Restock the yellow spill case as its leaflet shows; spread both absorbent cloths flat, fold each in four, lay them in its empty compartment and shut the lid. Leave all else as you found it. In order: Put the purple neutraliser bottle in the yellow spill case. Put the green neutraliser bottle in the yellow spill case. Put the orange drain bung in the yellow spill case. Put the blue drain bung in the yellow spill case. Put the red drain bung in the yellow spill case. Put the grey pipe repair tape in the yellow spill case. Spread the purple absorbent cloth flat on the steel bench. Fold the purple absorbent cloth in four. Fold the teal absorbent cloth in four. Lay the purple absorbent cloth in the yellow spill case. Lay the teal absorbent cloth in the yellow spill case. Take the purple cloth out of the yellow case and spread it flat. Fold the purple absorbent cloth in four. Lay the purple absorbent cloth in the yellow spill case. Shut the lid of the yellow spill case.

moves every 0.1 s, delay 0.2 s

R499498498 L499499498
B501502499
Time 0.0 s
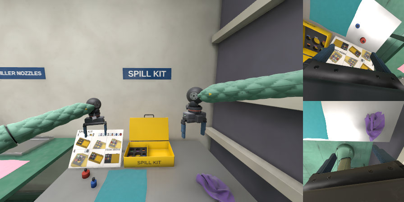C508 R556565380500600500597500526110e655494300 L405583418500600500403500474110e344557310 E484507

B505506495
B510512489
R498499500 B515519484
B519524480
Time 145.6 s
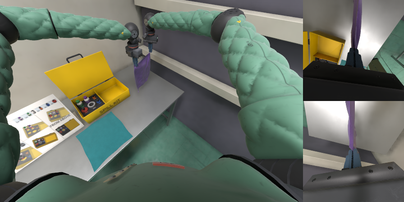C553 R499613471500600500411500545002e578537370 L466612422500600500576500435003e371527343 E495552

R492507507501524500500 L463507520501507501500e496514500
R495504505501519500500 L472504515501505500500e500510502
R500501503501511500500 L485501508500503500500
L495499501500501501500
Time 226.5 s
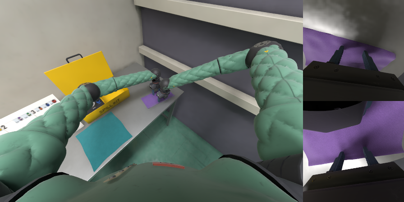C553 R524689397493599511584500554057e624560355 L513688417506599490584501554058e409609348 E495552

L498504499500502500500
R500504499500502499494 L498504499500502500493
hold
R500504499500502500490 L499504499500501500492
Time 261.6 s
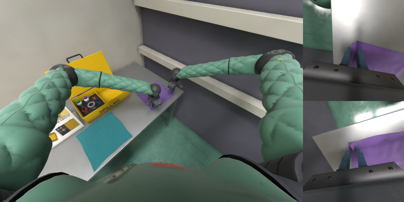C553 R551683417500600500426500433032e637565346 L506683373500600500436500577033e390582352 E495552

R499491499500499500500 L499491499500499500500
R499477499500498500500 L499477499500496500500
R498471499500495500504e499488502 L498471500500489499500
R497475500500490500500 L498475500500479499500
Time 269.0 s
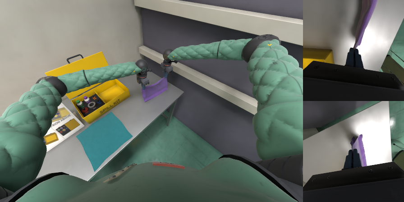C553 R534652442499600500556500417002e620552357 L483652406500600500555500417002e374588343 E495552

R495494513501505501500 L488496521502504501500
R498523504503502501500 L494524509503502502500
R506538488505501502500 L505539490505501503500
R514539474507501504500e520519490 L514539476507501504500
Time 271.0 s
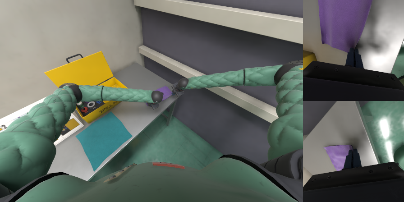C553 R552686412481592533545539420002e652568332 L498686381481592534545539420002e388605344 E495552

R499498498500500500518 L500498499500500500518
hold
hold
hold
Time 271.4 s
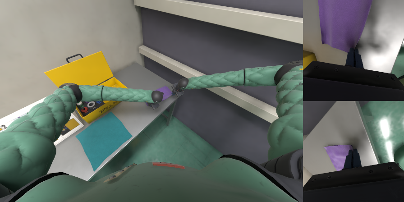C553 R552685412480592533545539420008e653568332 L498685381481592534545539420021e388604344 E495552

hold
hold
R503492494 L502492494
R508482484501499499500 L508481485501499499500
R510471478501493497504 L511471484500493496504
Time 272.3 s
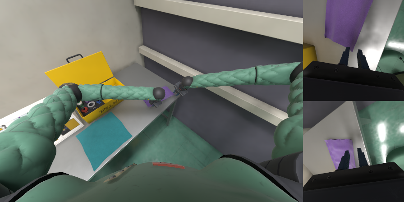C552 R555673403482593531564535432028e658559327 L502672379484595528565532431028e387605344 E495552

R486488492500472489500 L501489529496472489500
R486492491500472490504e481485520 L503491531495472490504
R484493490500472490500 L504493533495471490500
R482495490499472490504 L504495534495471491504
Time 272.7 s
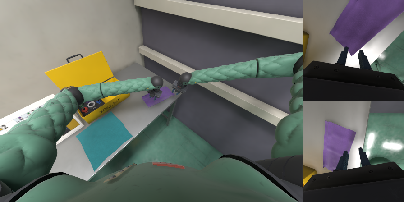C553 R551668399485596525591523465036e655552332 L504668390491598515592515462036e389610341 E495552

R480497490499471491500e480504518 L503497535494471492500
R479497491499471491505e482506516 L504498536493470493505
R480499491498471492500 L504498537493470495500
R478498493498471493504 L506498537492471495504
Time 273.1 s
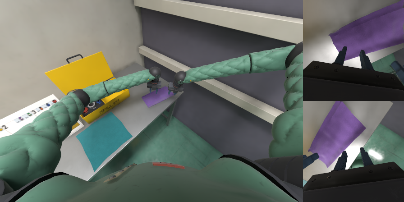C553 R542667396490598517599508510045e648550338 L506667408499600501600501510045e396614342 E495552

R475498495498471493500 L507498537492471496500
R474498499498477494500 L509499530493476497500
R472498506499485496500 L513498519496485499500
R478498507499493499500 L511498509499493500500
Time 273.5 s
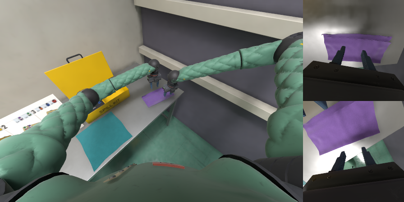C553 R532667395494599511589501546049e637547347 L510667422506599490589500546049e409616344 E495552

R489498503500498500500 L506497502
hold
hold
hold
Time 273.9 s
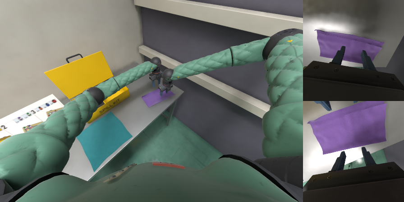C553 R527667397494599511587500549049e632547350 L513667423506599490587500549049e413615346 E495552

R498515501500498500504e489511507 L498515500500499500504
R497532503500497499508e484519511 L498532500500497500508
R497540503500497499500e482526511 L499541500500496500500e511509496
R498537502500497500500e484525509 L499537500500497500500e515511496
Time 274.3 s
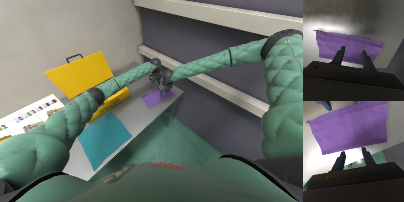C553 R527675398494599510586500552057e629550352 L512675424506599490586500552057e414618345 E495552

R499529501501497500500e486523507 L499528499500498500500
R499518499 L500519497
R499512499 L499512499
R499512498500500500496 L499511499500500500496
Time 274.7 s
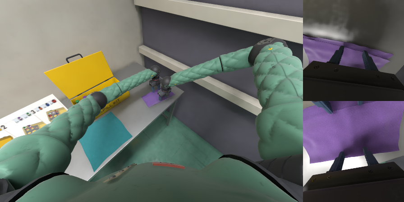C553 R527687398494599510584500555057e625557354 L512687423506599490584501554057e416622342 E495552

R499507499500501500500 L499506499
R500504499500502500490 L499504499500501500490
hold
R500504500500502500494 L499504499500501500494
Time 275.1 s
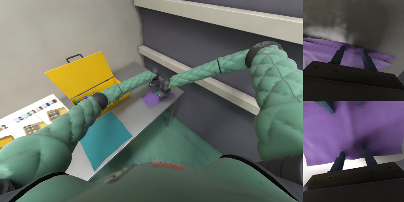C552 R527689399493599511585500553047e625559355 L513689425506599490585500553047e418623343 E495552

L499504499500502500500
R500504499500502500490 L498504499500502500490
hold
R500504498500502500490 L498504498499501500492
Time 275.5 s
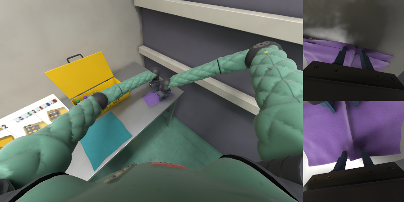C552 R527689400494599511586500551032e625560355 L513689425506599491586500551032e418623343 E495552

L498504498499502500500
R500504498500502500490 L498504498500502500490
L498504498500502500490
R500504498499502500493 L498504498500502500493
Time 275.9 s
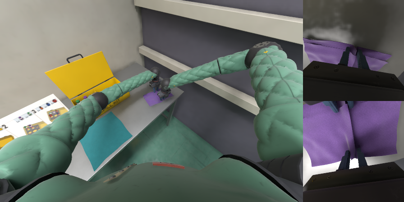C552 R527689400494599511587500549013e625560355 L513689425506599490587500549015e418622343 E495552

R500504498499502500493 L499504498500501500493
R500504498500501500495 L499504498500501500495
R500503498500501500495 L498503498499501500495
R500503498500501500495
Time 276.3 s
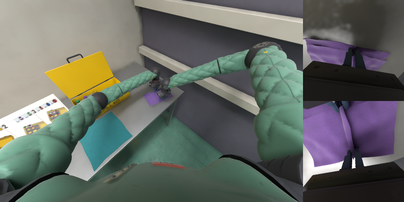C552 R527689400494599511588500548009e625560355 L513689425506599490588500548007e418622343 E495552

hold
hold
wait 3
R500500498 L498500499
R500490498500499500500 L498490499500499500500
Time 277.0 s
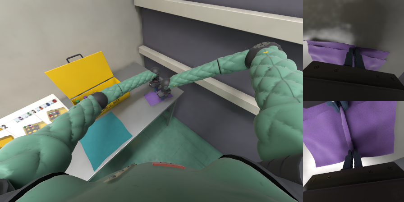C552 R526689400494599511588500547006e625560355 L513689424506599490588500547007e417622343 E495552

R500477498500498500500 L499477499500498500500
R500468498500498499500e503484499 L499467498500498500500
R499468497500498499500e501484500 L499467497500498500500
R500481497e499491501 L499480498
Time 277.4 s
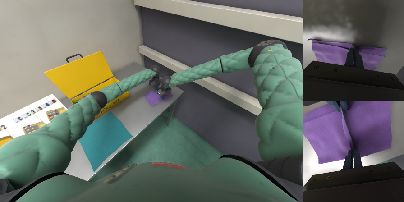C553 R526682399494599511587500549005e627555352 L512682423506599490587500549004e415620343 E495552

R500493498 L499493499
L499498500500500500490
hold
hold
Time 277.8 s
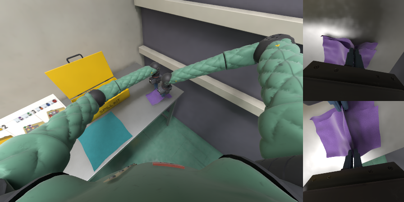C553 R527677399494599511587500550005e628552353 L512677424506599490586500550004e415618344 E495552

hold
hold
R499498498 L499498499
hold
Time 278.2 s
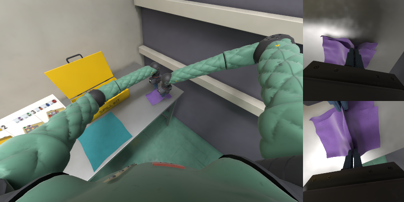C553 R527677399494599511587500550005e628552353 L512677423506599490586500550004e414618344 E495552

hold
hold
R499484498 L498483499
R499468498 L499467499
R506455502 L506455503
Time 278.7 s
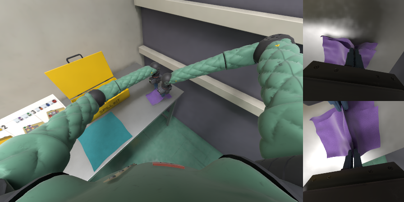C553 R526673398494599511587500550005e628551352 L512673423506599490586500550004e414617344 E495552

R515452506 L514452507
R523453512e516479488 L522452512
R527457516e516481487 L528456516
R532462519e517486486 L532461520
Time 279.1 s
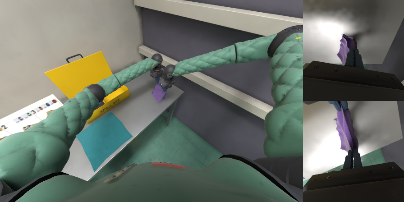C553 R534654403494599511587500550005e636541347 L519654428506599490586500550004e418609350 E495552

R532473519 L532472519
R518500510501500498500 L518499510502500498500
R500527499502500495500 L499527499503500496500
R479538488504500493500 L479539489504499494500e479533484
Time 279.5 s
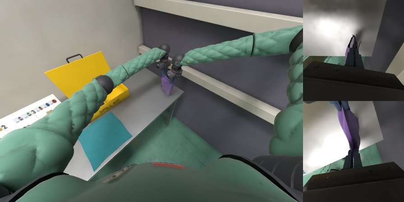C553 R543647409494599511587500550005e642536341 L529646434506599490587500550004e430601355 E495552

R468537482504500493500 L468537483504499493500
R463534477505500493500e457516529 L464535478505500492500
R465532476505501493500 L465531477505500492500
R465531476505501492500 L465531477505499492500
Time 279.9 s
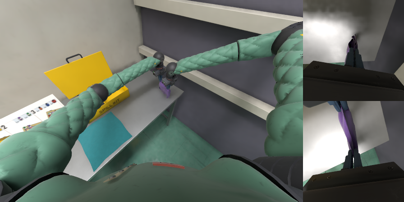C553 R534662403504599516586489550005e630541350 L519662428516599496586488550004e415615346 E495552

R465531476505501492500 L465530477505499492500
R465528477505500491500 L465528478505500491500
R467525479505500491500 L467525480505500491500
R472519483505500493500e466536512 L472520483504499492500
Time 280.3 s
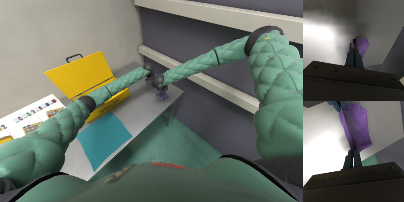C553 R517677393518596524584473547005e611549361 L503677418529596504583473549004e395626333 E495552

R478515485504501494500e475537507 L478515486504499494500
R483513487503501495500e474524507 L482512488503500495500
R485510489503500495500 L484511489503500495500
R491506493 L490507493
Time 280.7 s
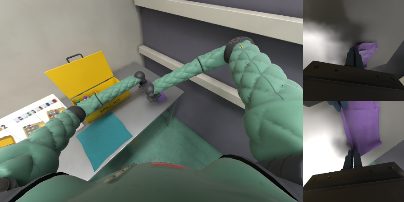C553 R509684388526592529582463545005e599560366 L494684413538592508579463549004e383633322 E495552

hold
hold
hold
R501498499500500500515 L501498499500500500516
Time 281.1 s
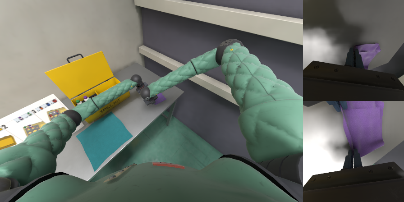C553 R507685387527591530581461545005e595562367 L493685412539591509579461548004e380634319 E495552

hold
hold
hold
R499498498 L499497498
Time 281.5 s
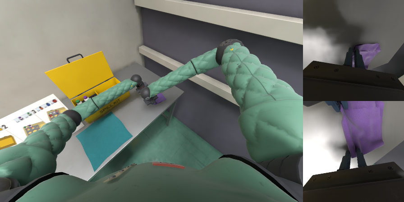C553 R507685387527592530581461545020e595562367 L493685412539591509579461548020e380634319 E495552

R493490493 L492490495
R487480488500500500503 L485481492500500501503
R485469486498500502500 L481469492500500503500
R489462487495500504506 L485461494499500505506
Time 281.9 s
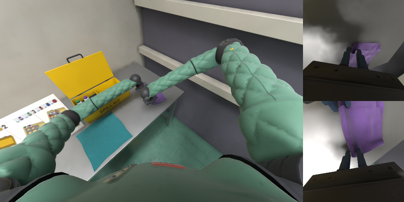C553 R503680384527592529581462545023e593560368 L488680410538592509579462548023e376633318 E495552

R500457491492500507500 L492456502497500511500
R511458494488500511509 L501458510495500516509
R521461495484501514500 L507460519494500520500
R526467493483501515500 L507465524494500522500
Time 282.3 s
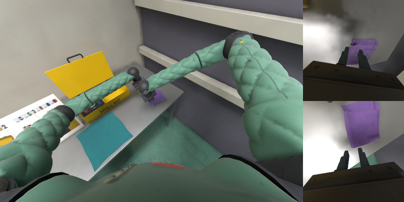C553 R505663381515597516585479549038e605551365 L486663413522597505584478550038e377623326 E495552

R523472493487500512500 L506471521496500517500
R516477494492500507500 L503476515497500511500
R506486496496500503500 L499486507
R500495497499500501505 L498494501500500501505
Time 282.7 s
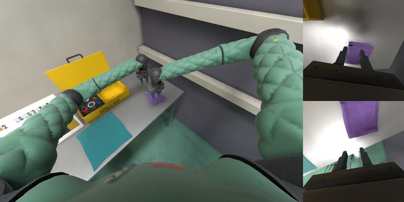C553 R511652378500600500587500550038e624548355 L487652421500600500586500550038e387610340 E495552

hold
hold
R501499499500500500497
L501498499
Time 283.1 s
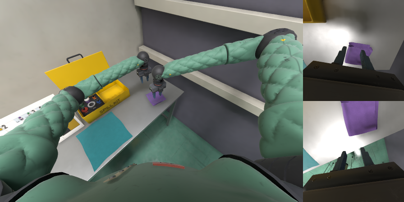C553 R512652378500600500586500550043e627548354 L487652421500600500586500551043e389609341 E495552

hold
hold
L499498499500500500503
hold
